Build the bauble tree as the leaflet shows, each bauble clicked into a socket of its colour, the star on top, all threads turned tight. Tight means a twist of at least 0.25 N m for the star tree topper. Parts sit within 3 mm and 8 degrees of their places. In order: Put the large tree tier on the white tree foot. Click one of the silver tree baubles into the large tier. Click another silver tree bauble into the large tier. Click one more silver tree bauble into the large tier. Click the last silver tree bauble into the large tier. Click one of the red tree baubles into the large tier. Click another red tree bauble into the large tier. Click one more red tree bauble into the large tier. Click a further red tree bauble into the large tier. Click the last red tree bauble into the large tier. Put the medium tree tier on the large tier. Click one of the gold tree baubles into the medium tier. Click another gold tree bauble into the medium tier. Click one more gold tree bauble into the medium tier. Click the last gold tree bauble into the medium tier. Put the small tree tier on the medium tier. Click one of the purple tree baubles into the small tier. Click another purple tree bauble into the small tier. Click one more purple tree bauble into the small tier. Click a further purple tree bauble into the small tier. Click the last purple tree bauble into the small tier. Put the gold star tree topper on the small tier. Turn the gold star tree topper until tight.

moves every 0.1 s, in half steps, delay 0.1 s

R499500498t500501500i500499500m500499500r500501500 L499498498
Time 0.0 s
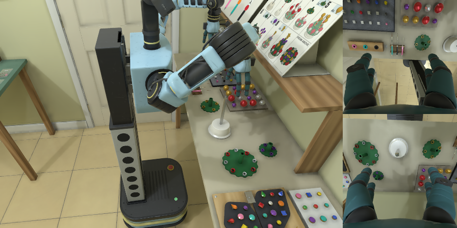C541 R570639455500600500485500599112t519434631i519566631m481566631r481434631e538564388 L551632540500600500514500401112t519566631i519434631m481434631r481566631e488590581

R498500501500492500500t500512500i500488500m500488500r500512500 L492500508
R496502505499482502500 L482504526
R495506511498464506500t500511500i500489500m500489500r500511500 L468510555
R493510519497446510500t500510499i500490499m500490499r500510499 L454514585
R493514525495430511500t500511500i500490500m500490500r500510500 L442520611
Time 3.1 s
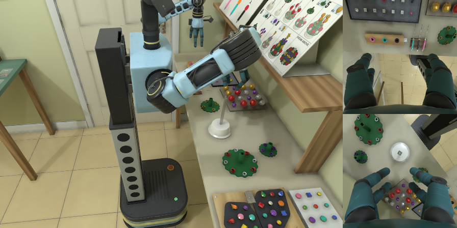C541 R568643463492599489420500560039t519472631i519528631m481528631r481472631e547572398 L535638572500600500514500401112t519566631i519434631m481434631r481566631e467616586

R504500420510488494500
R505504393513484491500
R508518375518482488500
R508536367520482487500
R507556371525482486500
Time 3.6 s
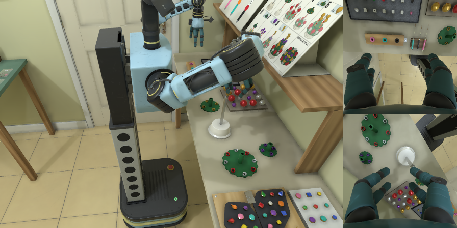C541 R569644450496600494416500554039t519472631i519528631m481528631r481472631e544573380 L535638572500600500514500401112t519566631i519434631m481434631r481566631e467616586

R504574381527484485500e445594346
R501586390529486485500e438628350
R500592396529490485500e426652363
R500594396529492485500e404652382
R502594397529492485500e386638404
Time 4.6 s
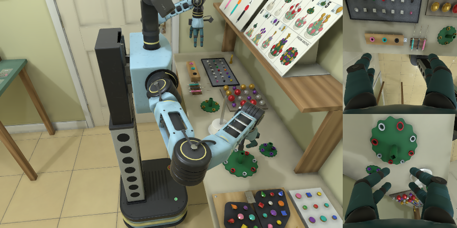C541 R572675407513593535408499538039t519472631i519528631m481528631r481472631e508616334 L535638572500600500514500401112t519566631i519434631m481434631r481566631e467616586

R499532460510498494500
R500518479
hold
hold
hold
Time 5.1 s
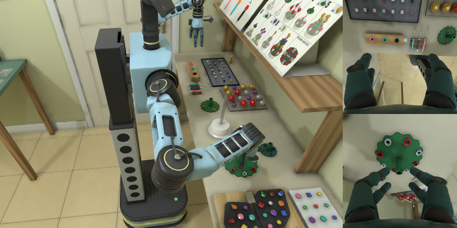C541 R572683397517588543407500536039t519472631i519528631m481528631r481472631e500620332 L535638572500600500514500401112t519566631i519434631m481434631r481566631e467616586

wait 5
R498498501
hold
hold
hold
R501522502502500501500
R503546503
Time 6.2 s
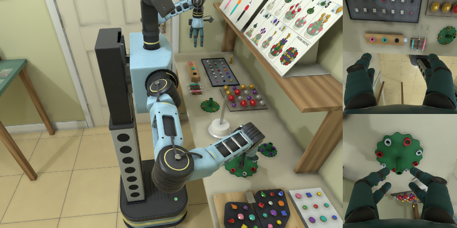C541 R572683398517589543407500537039t519472631i519528631m481528631r481472631e500620332 L535638572500600500514500401112t519566631i519434631m481434631r481566631e467616586

R503560503
R502558501
R500546500
R498532499
R498518499
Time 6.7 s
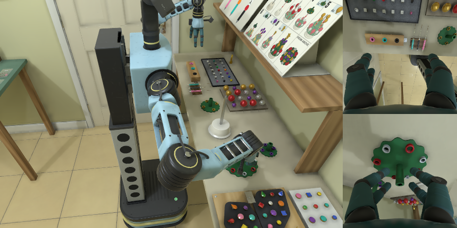C541 R573693398517588544407499536039t519472631i519528631m481528631r481472631e504619333 L535638572500600500514500401112t519566631i519434631m481434631r481566631e467616586

hold
hold
hold
hold
Rm500492501r500508501
Rm500484496r500516496
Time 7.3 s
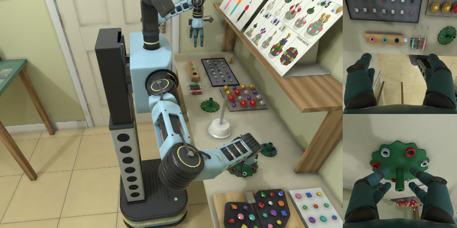C541 R573695398517588544407500537039t519472631i519528631m481528631r481472631e505619333 L535638572500600500514500401112t519566631i519434631m481434631r481566631e467616586

Rm500484496r500516496
Rm500484495r500516495
Rm500485494r500515494
Rm500485494r500515494
hold
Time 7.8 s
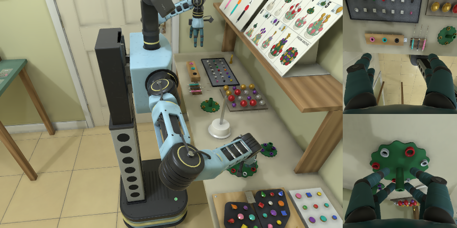C541 R573695398517588544407500537039t519472631i519528631m481516629r481484629e505619333 L535638572500600500514500401112t519566631i519434631m481434631r481566631e467616586

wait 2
R498478499
R498452499
R498412499
R498386499
R498380499
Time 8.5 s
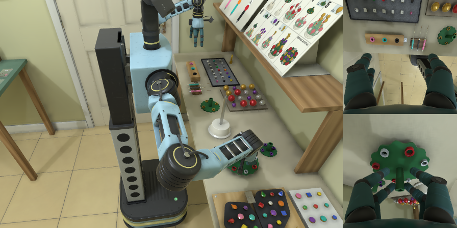C541 R573689398517588544407500537039t519472631i519528631m481516629r481484629e503619333 L535638572500600500514500401112t519566631i519434631m481434631r481566631e467616586

R498392501
R498426501
R498460501502500501500
hold
hold
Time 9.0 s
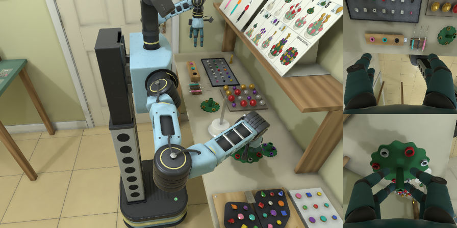C541 R573670398517588544407500537039t519472631i519528631m481516629r481484629e499619332 L535638572500600500514500401112t519566631i519434631m481434631r481566631e467616586

hold
B500500499
B496499490
B489497474
B482495457
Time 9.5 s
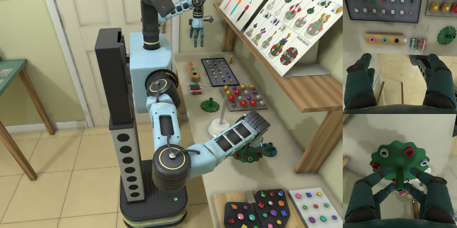C541 R572670397517588544407500538039t519472631i519528631m481516629r481484629e498619332 L536638571500600500514500401112t519566631i519434631m481434631r481566631e468616585

L493496496500500498500 B476493443
B472492435
B471492433
L498500500 B474493438
B479495448
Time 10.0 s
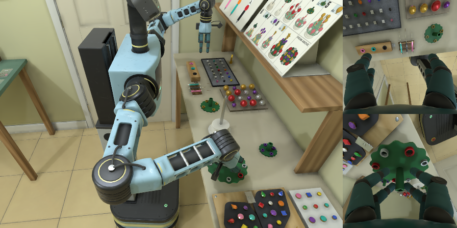C541 R547670373526588540417500555039t519472631i519528631m481516629r481484629e461619324 L545638551500600500494500400112t519566631i519434631m481434631r481566631e481616578

B485496464
B493498483
hold
hold
hold
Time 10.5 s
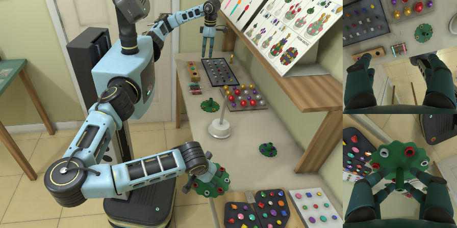C541 R531670362530588537423500564039t519472631i519528631m481516629r481484629e440619323 L548638539500600500483500401112t519566631i519434631m481434631r481566631e489616573

hold
hold
hold
hold
hold
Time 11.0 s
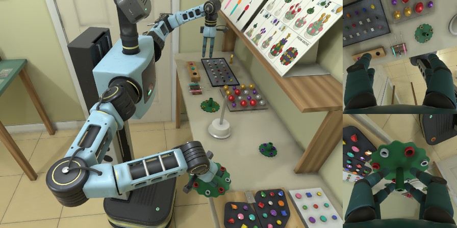C541 R531670363530588537423500564039t519472631i519528631m481516629r481484629e441619323 L548638539500600500483500401112t519566631i519434631m481434631r481566631e489616573

R505488518500496500500
R510476540502492498500
R521458571502484498500
R530446597504478496500
R539432618506472496500
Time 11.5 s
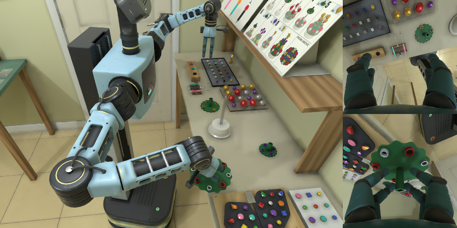C541 R533667367529588538421500561039t519472631i519528631m481516629r481484629e444618322 L548638539500600500483500401112t519566631i519434631m481434631r481566631e489616573

R542426632508470496500
R544420640508470496500
R544418644508470496500e629428524
R544418644510470496500
R544420646510470496500
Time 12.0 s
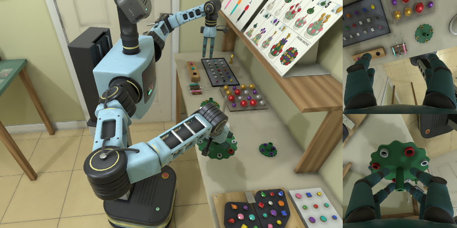C541 R542653393523586546410500544039t519472631i519528631m481516629r481484629e468607322 L549638539500600500483500401112t519566631i519434631m481434631r481566631e489616573

R546424646508472496500
R548428650506472498500
R551440654502474498500
R551452656498476500500e621452617
R544470642492478500500
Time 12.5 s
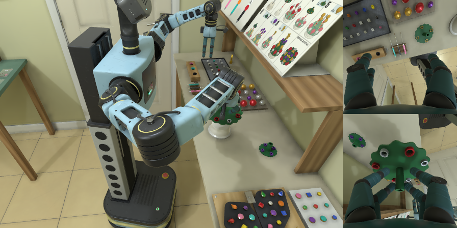C541 R551638423513584552403499525039t519472631i519528631m481516629r481484629e494594336 L549638540500600500483500401112t519566631i519434631m481434631r481566631e489617573

R537486619488482501500
R526498585488486499500
R516502555492492498500
R507502528496496498500
hold
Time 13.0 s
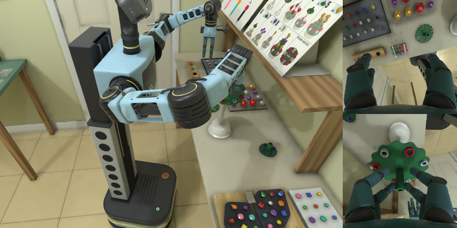C541 R559636446506588547401499513039t519472631i519528631m481516629r481484629e511588357 L549638540500600500483500401112t519566631i519434631m481434631r481566631e489617573

hold
hold
hold
hold
hold
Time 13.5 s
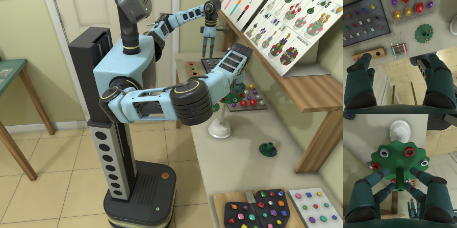C541 R559636447506588547401500512039t519472631i519528631m481516629r481484629e511588359 L549638540500600500483500401112t519566631i519434631m481434631r481566631e488617573

hold
hold
R498498496
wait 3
R494504498500504500500
R492510500500506500500
R492518500500506500500
R496522498
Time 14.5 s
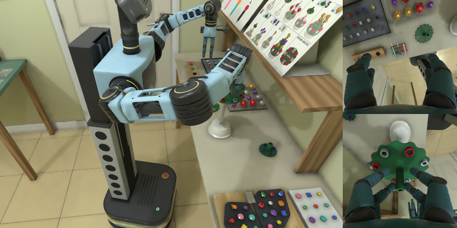C541 R559636447507588546401500514039t519472631i519528631m481516629r481484629e511588358 L549638540500600500483500401112t519566631i519434631m481434631r481566631e488617573

R498526498
R498530498
R496530498
R496526498
R498518498
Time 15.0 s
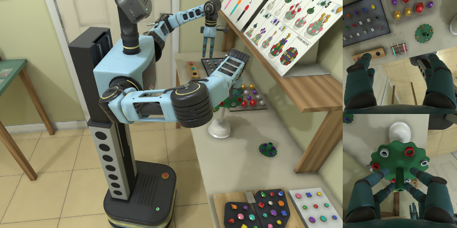C541 R559641447507588546401500515039t519472631i519528631m481516629r481484629e512590358 L549638540500600500483500401112t519566631i519434631m481434631r481566631e488617573

hold
hold
hold
R496498498
hold
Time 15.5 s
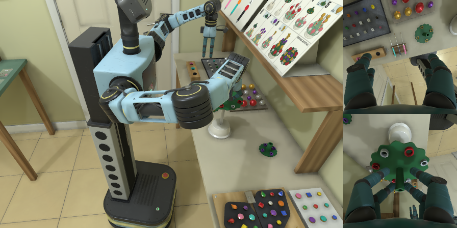C541 R559645447507588546401500515039t519472631i519528631m481516629r481484629e512591358 L549638540500600500483500401112t519566631i519434631m481434631r481566631e488617573

R496508498
R498524498
R498548496
R498574496
R496594496
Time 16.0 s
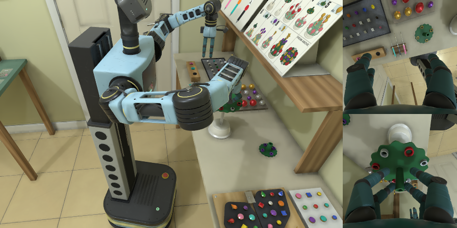C541 R559648447507588546401500515039t519472631i519528631m481516629r481484629e513592358 L549638540500600500483500401112t519566631i519434631m481434631r481566631e488617573

R496604498
R496606498e516538509
R496608498
R496602496
R496594496
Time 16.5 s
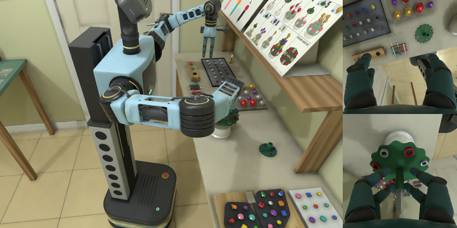C541 R559670447507588546401500515039t519472631i519528631m481516629r481484629e516599359 L549638540500600500483500401112t519566631i519434631m481434631r481566631e488617573

R496576496
R496552498
R496530498
hold
hold
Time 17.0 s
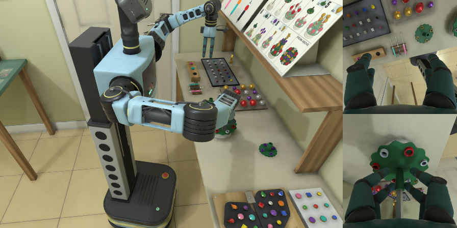C541 R559683447507588546401500515039t519472631i519528631m481515629r481484629e518606360 L549638540500600500483500401112t519566631i519434631m481434631r481566631e488617573

hold
R496502496m500493497r500508497 Lt500488500i500512500m500512500r500488500
R496504496m500501500r500501500 L498500498
Rt500502500i500498500r500499500 Lt500489500i500511500m500511500r500489500
Rr500501500 Lt500489499i500510499m500510499r500490499
R498500498r500501500 Lt500489500i500511500m500511500r500489500
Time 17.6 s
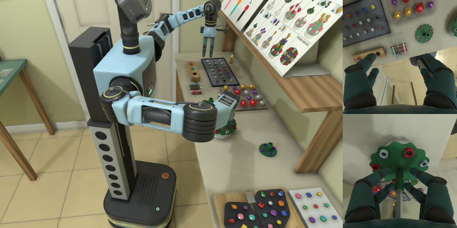C541 R559683447507588547401500516039t519472631i519528631m481516629r481482630e518606360 L549638540500600500483500401096t519556631i519444632m481444632r481556632e488617573

R498498500 Lt500489500i500511500m500511500r500489500
Rm500499500 Lt500488500i500512500m500512500r500488500
R498494500r500502499 Lt500488500i500511500m500511500r500489500
R498476496r500503499 L498496498t500488500i500511500m500511500r500489500
R496456490 Lt500488500i500512500m500512500r500488500
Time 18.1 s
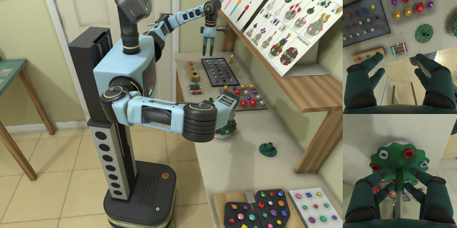C541 R559683447507588546401500515036t519474631i519526631m481517629r481482630e518606360 L549638540500600500483500401062t519538631i519460631m481460631r481540631e488617573

R484438459496502500500 Lt500488500i500512500m500512500r500488500
R471430425490504500500m500498500r500503499 L496498498t500495500i500512500m500512500r500488500
R459432386486504503500m500505500r500495500 Lt500495500i500505500m500505500r500495500
R450438364482504505500m500508501r500492501 Lt500497500i500506500m500506500r500494500
R444446350482504505500m500509502r500491502e408464408 Lt500495499i500506498m500506498r500494498
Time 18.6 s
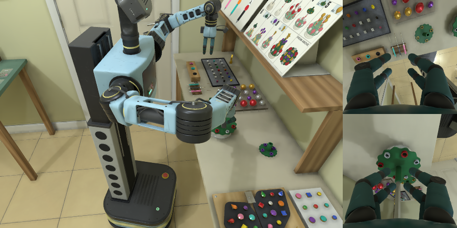C541 R556672438508590543402501517036t519474631i519526631m481516629r481484629e512599352 L549638540500600500483500401033t519524631i519475631m481475631r481525631e488616573

R441450346480502505500 Lt500487496i500519494m500519494r500481494
R437450347480500505500m500504501r500496501 Lt500496499i500507498m500507498r500493498
R437450347480500507500 Lt500502501i500498501m500498501r500502501
R435450347480498507500
R435450347480498507500
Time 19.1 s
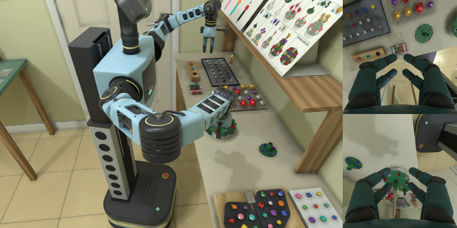C541 R544662407507595531402501519036t519474631i519526631m481525631r481475631e491595333 L549638540500600500483500401015t519516630i519485629m481485629r481515629e488617573

R433450349480496507500
R433450349480496507500 Lt500501500
R433452349478496507500
R435452347478498505500
R435452347478498505500
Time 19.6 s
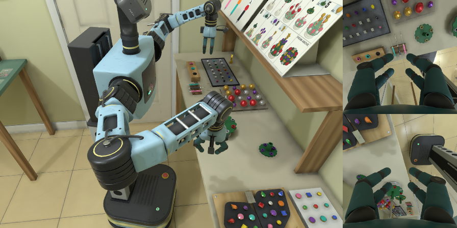C541 R532652377504598520401501517036t519474631i519526631m481526631r481474631e466602323 L548638540500600500483500401025t519521631i519479631m481479631r481521631e488616573

R435452347478498505500
R435454349478498507500
R438456355478498507500
R447460374482498507500
R456466398484498505500
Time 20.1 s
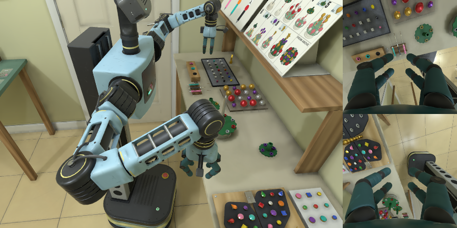C541 R520642346502600507401501516036t519474631i519526631m481526631r481474631e449613321 L548638539500600500483500401025t519521631i519479631m481479631r481521631e488616573

R471478433488500505500
R482488465
hold
hold
hold
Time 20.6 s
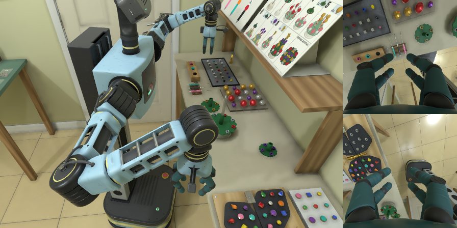C541 R514638332500600500401500515036t519474631i519526631m481526631r481474631e446616322 L549638539500600500483500401025t519521631i519479631m481479631r481521631e489616573

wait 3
R498500502 L498500502
hold
hold
R498500502
hold
hold
R498502500 L498502500
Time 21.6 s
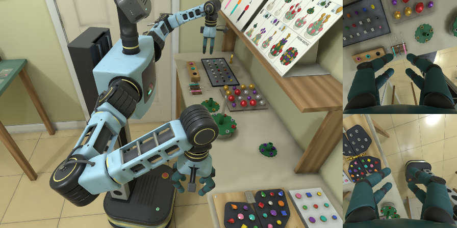C541 R514638333500600500401500515036t519474631i519526631m481526631r481474631e446616322 L549638540500600500483500401025t519521631i519479631m481479631r481521631e488616573

R498514500e500514500 L498512500e500512500
R498530500e500530500 L498530500e500530500
R498548500e500546500 L498548500e498546500
R498560500e498554500 L498560500e496554500
R498560500e498554500 L498560500e496554500
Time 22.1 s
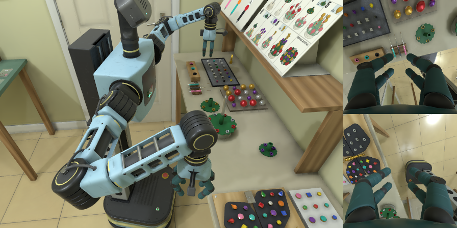C541 R514643333500600500401500515036t519474631i519526631m481526631r481474631e446620322 L549643540500600500483500401025t519521631i519479631m481479631r481521631e488620573

R498556500e498552500 L498556500e498552500
R498550500e500550500 L498550500e500550500
R498548500e500550500 L498548502e500550500
R498548502e500550500 L498548502e500550500
R498548502e500550500 L498548500e500550500
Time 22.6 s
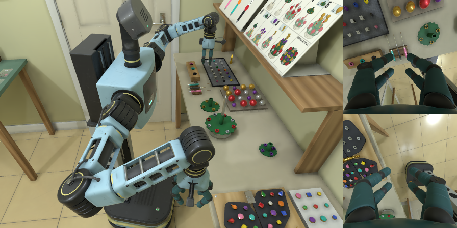C541 R514655333500600500401500515036t519474631i519526631m481526631r481474631e445630322 L549654540500600500483500401025t519521631i519479631m481479631r481521631e488631574

R498548500e500548500 L498546500e500548500
R498546500e500546500 L498546500e500546500
R498544500e500544500 L498544500e500544500
R498540500e502542500 L498540500e502542500
R498530500e506540500 L498530500e506538500
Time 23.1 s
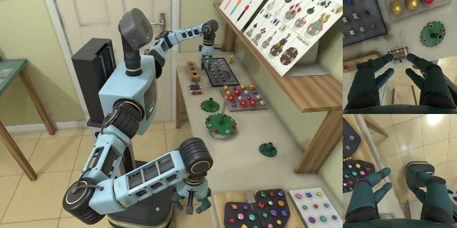C541 R514664333500600500401500515036t519474631i519526631m481526631r481474631e445640322 L548664540500600500483500401025t519521631i519479631m481479631r481521631e488640573

hold
hold
hold
hold
L507508488500516504500
L519516471502534508500
